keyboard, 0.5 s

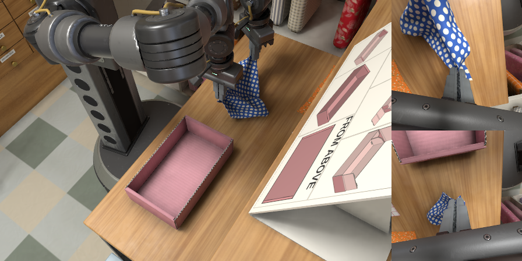R 8 776 640, 0 100 0, -85 0 52, 2. L 114 778 788, 1 100 0, -42 0 91, 2. Base. Camera 887, -6 83 56, 100 8 0

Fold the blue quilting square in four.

R> d24 r47 s12 e2 x2 L> d24 r47 s10 x2
